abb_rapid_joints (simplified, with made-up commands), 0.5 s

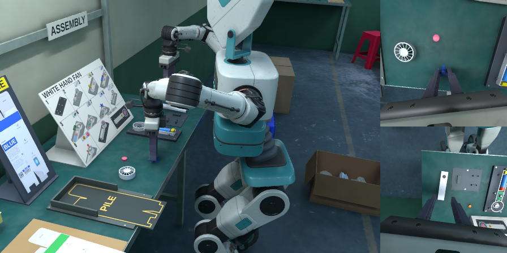R joints 117 68 -97 126 -71 99 78, 341 -280 107, 0 0 -100, 33 94 0, 48. L joints 126 40 -125 123 108 -68 71, 365 171 25, 0 0 -100, 0 -100 0, 26. Torso joints 231. Base. Camera 235 1311 755, 0 -88 -47, -100 -2 4
T_ROB_R: MoveAbsJ [116.6,68.4,-96.6,125.7,-71.2,98.9,77.8], v10, fine, tool0;
T_ROB_R: g_MoveTo 48.5;
T_ROB_L: MoveAbsJ [125.8,40.5,-125.0,123.4,108.0,-68.2,71.2], v10, fine, tool0;
T_ROB_L: g_MoveTo 25.7;
Set_torso [230.8];
Set_base [0.0,0.0,0.0];

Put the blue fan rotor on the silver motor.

T_ROB_L: MoveAbsJ [124.8,40.4,-125.1,123.4,106.9,-67.6,71.7], v20, fine, tool0;
T_ROB_L: g_MoveTo 9.7;
